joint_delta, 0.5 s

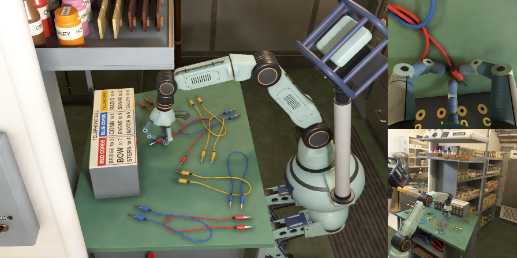R joints -4 20 70 3 70 -60, 592 50 6, 12 7 -99, 46 88 12, 28, tips 0 -22 133, 19 11 133, -19 11 133. Torso joints 47. Base. Camera 521 1277 1112, -4 -76 -65, -100 3 2

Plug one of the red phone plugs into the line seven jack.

R500502508500490499491t500504500i496497500m504497500 B500500500
